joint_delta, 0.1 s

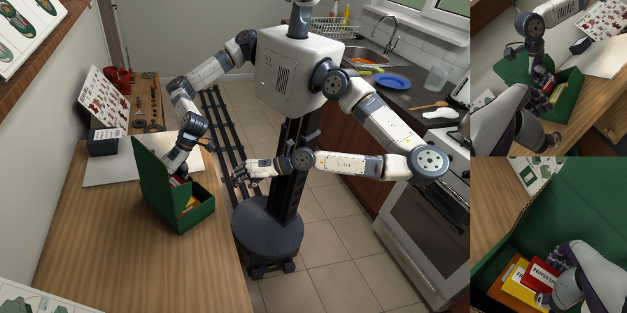R joints 60 17 -73 94 28 -82 65, 585 11 962, 0 1 -100, 100 8 0, 50, tips 15 12 124, 21 77 125, 4 77 126, -13 78 121, -28 73 109. L joints 12 74 -44 137 26 -25 35, 408 160 986, 30 -28 -91, -66 63 -41, 42, tips 15 -18 124, 21 -75 125, 4 -76 125, -13 -76 122, -28 -77 110. Torso joints 781. Base. Camera 886 635 1654, -52 -57 -64, -77 64 5

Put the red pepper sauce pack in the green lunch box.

R484498494483482520504485t501520497i500489499m500493498r500497499l500500500 L500500500501499500501501t500500500i500500500m500500500r500501500l500499500 B500500500
